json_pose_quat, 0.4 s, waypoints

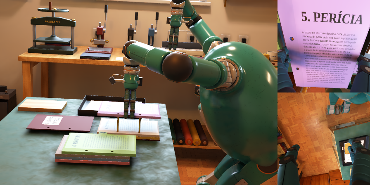R 309 -226 280, 0 0 -100, 0 100 0, 126, tips 0 -75 146, 12 74 147, -12 74 147. L 400 304 86, 0 1 -100, 20 -98 -1, 126, tips 0 89 136, 12 -89 136, -12 -89 136. Base. Camera 79 1731 538, 19 -95 -25, -98 -21 5
{"right": {"position": [0.309, -0.226, 0.280], "rotation": [0.001, -0.001, 1.000, 0.001], "gripper": 0.126, "thumb": [0.000, -0.075, 0.146], "index": [0.012, 0.074, 0.147], "middle": [-0.012, 0.074, 0.147]}, "left": {"position": [0.400, 0.304, 0.086], "rotation": [0.006, -0.995, -0.102, -0.002], "gripper": 0.126, "thumb": [0.000, 0.089, 0.136], "index": [0.012, -0.089, 0.136], "middle": [-0.012, -0.089, 0.136]}, "base": [0.000, 0.000, 0.000]}

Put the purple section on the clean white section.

{"right": {"position": [0.309, -0.227, 0.280], "rotation": [0.001, 0.000, 1.000, 0.000]}, "left": {"position": [0.400, 0.304, 0.082], "rotation": [0.005, -0.995, -0.102, -0.006], "thumb": [0.000, 0.060, 0.147], "index": [0.012, -0.062, 0.147], "middle": [-0.012, -0.068, 0.146]}}
